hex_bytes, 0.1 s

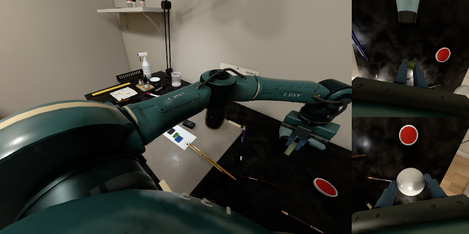R 489 377 20, 6 95 29, 98 0 -19, 64. L 434 362 257, 15 99 -6, 57 -14 -81, 14. Base. Head 46 41. Camera 476, 0 66 75, 100 0 0

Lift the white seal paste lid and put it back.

7BE7F87E47F77EF82080E8609318697D09139E0FFF800800800800800
